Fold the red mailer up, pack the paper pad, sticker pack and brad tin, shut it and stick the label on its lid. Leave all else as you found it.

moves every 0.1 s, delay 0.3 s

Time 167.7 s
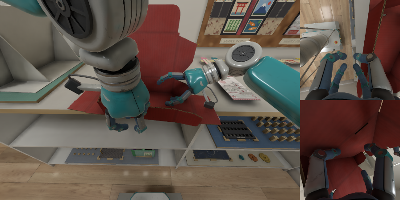C542 R516552325419557510442418500076t500463622i551500623m500552623r441500622e592534255 L490547290501599512436491576026t500520623i520500623m500480623r480500623e424472301 E500542

L454487507
L454490511e455479480
Re499502496 L454491513e457481476
L455491514t500504500i505500500m500495500r496500500
L458495519502496498500r495500500
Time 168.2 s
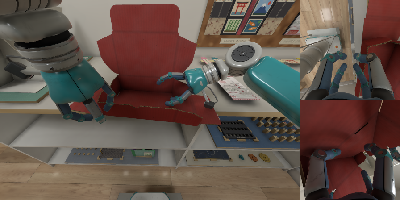C542 R516552325419557510442418499076t500463622i551500623m500552623r441500622e592534255 L468541293501599512436491576026t500520623i520500623m500480623r480500623e400464295 E500542

L460501524504491497500t500504500r496500500
L463503529507489496500t500507500i507500500m500493500r493500500
L466504532508488495500t500504500i504500500m500495500r496500500
L474505536509485493500t500509500i509500500m500490500r491500500
L484506541510483491500t500503500i504500500m500496500r496500500
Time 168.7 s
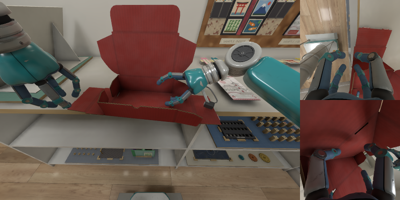C542 R516552325419557510442418499076t500463622i551500623m500552623r441500622e592534255 L444538302503599515431491572034t500524623i524500623m500476623r476500623e378456280 E500542

L495506544510482490500t500510500i511500500m500490500r489500500
L502506546510483490500t500503500i504500500m500496500r496500500
L507506546510484490500t500507500i507500500m500493500r493500500e510515512
L511505545509485490500t500504500
L514504545508486490500
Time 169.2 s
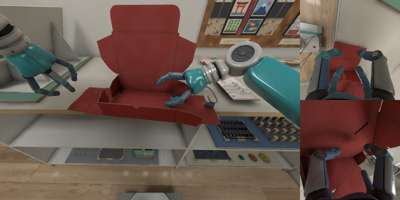C542 R516552325419557510442418499076t500463622i551500623m500552623r441500622e592534255 L433541323509594533413492548053t500534623i533500623m500467623r467500623e371460273 E500542

L514504545507487490500
L514504544507489490500
L514504541507490490500
L509507525504493494500
L503512508
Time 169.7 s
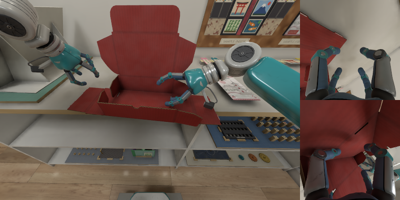C542 R516552325419557510442418499076t500463622i551500623m500552623r441500622e592534255 L438545348515585550402504522066t500540623i539500623m500461623r461500623e379469281 E500542

L500514499
L499514498
L500513498
L500512498
L498507491
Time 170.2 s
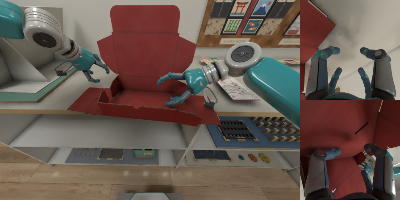C542 R516552325419557510442418499076t500463622i551500623m500552623r441500622e592534255 L442550360517581556401512512066t500540623i540500623m500460623r460500623e385478285 E500542

L496502483500499500500
L494501480500496500500i504500501
L494500479500494500500i505500501
L494500479500493500500i506500501
L495499481500493500500i507500501
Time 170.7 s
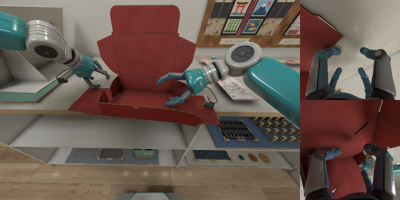C542 R516552325419557510442418499076t500463622i551500623m500552623r441500622e592534255 L441555356516581557401512512066t500540623i536500622m500460623r460500623e383481283 E500542

L497495489500496500500i509500501
L499489498
L500486503i509500501e499489503
L501485504
L501490503i499500500
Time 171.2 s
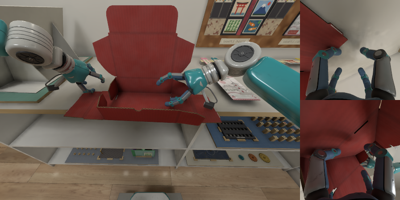C542 R516552324419557510442418499076t500463622i551500623m500552623r442500623e592534256 L439554347510581558401512502066t500540623i537500623m500460623r460500623e379482278 E500542

Li496500499
hold
L500499500i497500500
L500497499
L499488494i499500500
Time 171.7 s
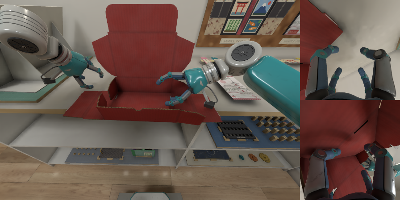C542 R516552324419557510442418499076t500463622i551500623m500552623r442500623e592534256 L439548348511581558401512502067t500540623i542500623m500460623r460500623e378478279 E500542

L498480487500502501500
L497487474500504503500
L496499462500505503500
L495506457500506503500
L495507457500506504500
L495507457500506504500
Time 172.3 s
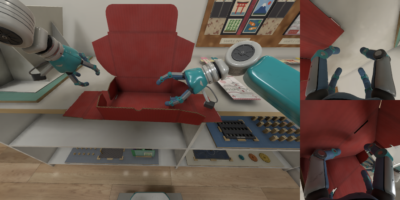C542 R516552324419557510442418499076t500463622i551500623m500552623r442500623e592534256 L438543342511581558401510505067t500540623i540500623m500460623r460500623e375474276 E500542

L495506457500506504500
L495506456499507503500
L496508457501506503500t500502500i502500500m500497500r497500500e489503482
L502515461508505501500
L508521464516504498500m500498500r498500500
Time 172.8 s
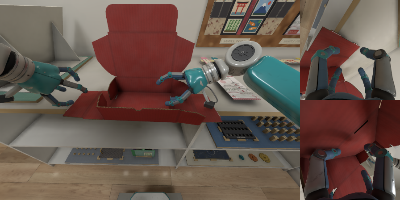C542 R516552324419557510442418499076t500463622i551500623m500552623r442500623e592534256 L435547319511581557401503516067t500540623i540500623m500460623r460500623e367475266 E500542

L512525466521503495500
L515525469523502493500
L516528479521502494500
L516533488518503495500e516545480
L517537497514503496500e520539489
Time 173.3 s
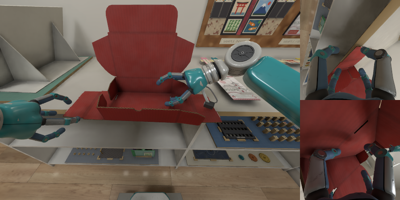C542 R516552324419557510442418499076t500463622i551500623m500552623r442500623e592534256 L437556298517569570403499524070t500542623i542500623m500458623r458500623e363489253 E500542

L517537503512503497500e523536494
L512524510507502499500
L505508517
L501500522
L501499520500500500500
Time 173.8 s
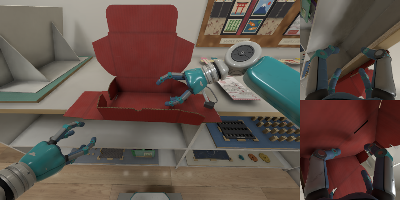C542 R516552324419557510442418499076t500463622i551500623m500552623r442500623e592534256 L446574293525543587404500528070t500542623i542500623m500458623r458500623e372513243 E500542

L500498513
hold
L500499501r499500500
hold
hold
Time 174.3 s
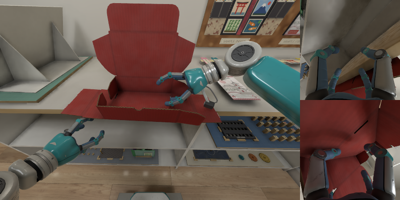C542 R516552324419557510442418499076t500463622i551500623m500552623r442500623e592534256 L448577302526541588404499529070t500542623i542500623m500458623r458500623e375514247 E500542

hold
L500499501
Lr498500500
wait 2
L499489502500502500500t500502500i502500500m500498500r496500500
L499480504500505500500t500504500i504500500m500496500r494500500
L498476504500507500500t500505500i505500500m500495500r492500500
L498477503500508500500r493500500
